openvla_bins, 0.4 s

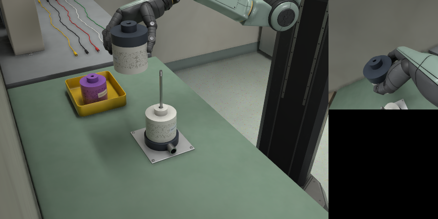R -88 -164 933, -6 94 -35, -100 -4 7, 78, tips 20 8 149, 27 104 150, 5 106 150, -16 101 146. Camera 1516, 0 -83 -56

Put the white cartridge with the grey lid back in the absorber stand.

178 119 118 128 128 128 140 128 128 128 128 128 128 128 128 128 128 128 128
